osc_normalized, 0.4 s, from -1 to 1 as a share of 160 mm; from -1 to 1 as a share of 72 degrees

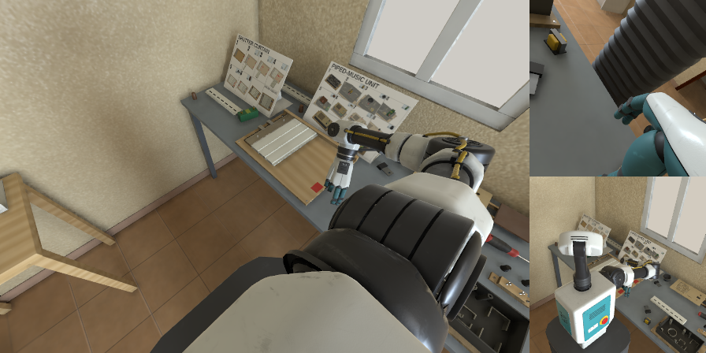R 176 -532 867, 0 0 -100, -48 87 0, 78, tips 15 0 124, 23 93 126, 6 93 126, -10 40 66, -21 39 59. Base. Head -42 54. Camera 44 -53 1542, 44 -39 -81, -67 -74 0

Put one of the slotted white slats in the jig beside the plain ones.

[0.007, -0.002, -0.003, 0.000, 0.000, 0.000, -0.63, 0.000, 0.000, 0.000, 0.000, 0.000, 0.000, 0.000, 0.000, 0.000, 0.000, 0.000, 0.000, 0.000, 0.000, 0.000, 0.106, -0.318, -0.175, 0.000, 0.000]
